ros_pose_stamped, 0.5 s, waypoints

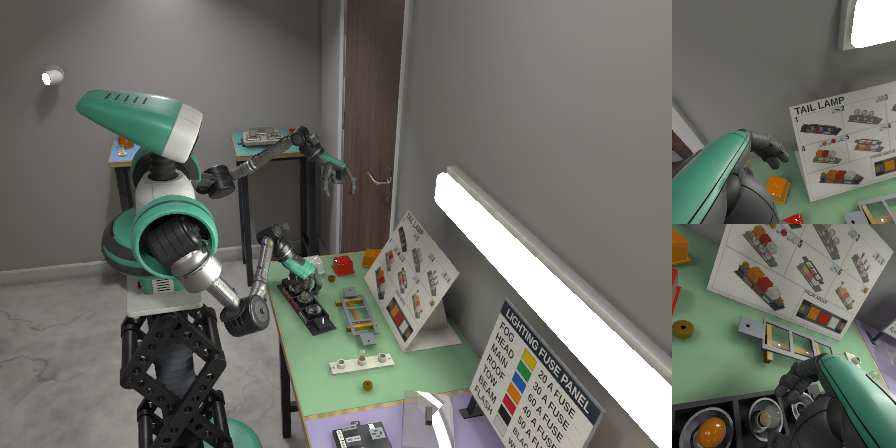R 391 60 66, 1 2 -100, 87 -50 -1, 35, tips 11 23 124, 24 72 125, 6 72 125, -10 42 59, -22 40 53. L 552 219 317, 1 -46 -89, -100 -4 0, 69, tips 15 -5 124, 24 -89 126, 6 -89 126, -10 -40 66, -21 -39 60. Base. Camera 10 -1458 1124, 27 84 -46, 96 -29 2
right_pose: {position: {x: 0.3911, y: 0.0596, z: 0.0658}, orientation: {x: -0.865, y: -0.502, z: -0.009, w: 0.009}}
right_gripper: {position: 0.0347}
right_thumb: {thumb_x: 0.0113, thumb_y: 0.0225, thumb_z: 0.1239}
right_index: {index_x: 0.0242, index_y: 0.0721, index_z: 0.1251}
right_middle: {middle_x: 0.0059, middle_y: 0.0722, middle_z: 0.1248}
right_ring: {ring_x: -0.0099, ring_y: 0.0425, ring_z: 0.0590}
right_little: {little_x: -0.0217, little_y: 0.0396, little_z: 0.0532}
left_pose: {position: {x: 0.5515, y: 0.2188, z: 0.3167}, orientation: {x: 0.701, y: -0.673, z: 0.168, w: 0.164}}
left_gripper: {position: 0.0687}
left_thumb: {thumb_x: 0.0147, thumb_y: -0.0050, thumb_z: 0.1244}
left_index: {index_x: 0.0238, index_y: -0.0887, index_z: 0.1256}
left_middle: {middle_x: 0.0064, middle_y: -0.0887, middle_z: 0.1255}
left_ring: {ring_x: -0.0096, ring_y: -0.0399, ring_z: 0.0661}
left_little: {little_x: -0.0209, little_y: -0.0387, little_z: 0.0598}
base: {forward: 0.0000, left: 0.0000, turn_left: 0.000}

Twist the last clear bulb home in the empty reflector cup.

right_pose: {position: {x: 0.4395, y: -0.1227, z: 0.0966}, orientation: {x: -0.679, y: -0.734, z: -0.003, w: 0.003}}
right_gripper: {position: 0.0366}
right_thumb: {thumb_x: 0.0149, thumb_y: 0.0207, thumb_z: 0.1241}
right_index: {index_x: 0.0234, index_y: 0.0726, index_z: 0.1255}
right_middle: {middle_x: 0.0059, middle_y: 0.0722, middle_z: 0.1258}
right_ring: {ring_x: -0.0097, ring_y: 0.0406, ring_z: 0.0658}
right_little: {little_x: -0.0207, little_y: 0.0391, little_z: 0.0594}
left_pose: {position: {x: 0.5515, y: 0.2187, z: 0.3167}, orientation: {x: 0.701, y: -0.673, z: 0.168, w: 0.164}}
left_gripper: {position: 0.0685}
left_thumb: {thumb_x: 0.0147, thumb_y: -0.0053, thumb_z: 0.1244}
left_index: {index_x: 0.0241, index_y: -0.0892, index_z: 0.1255}
left_middle: {middle_x: 0.0066, middle_y: -0.0891, middle_z: 0.1255}
left_ring: {ring_x: -0.0096, ring_y: -0.0399, ring_z: 0.0655}
left_little: {little_x: -0.0207, little_y: -0.0386, little_z: 0.0598}
base: {forward: 0.0000, left: 0.0001, turn_left: 0.000}
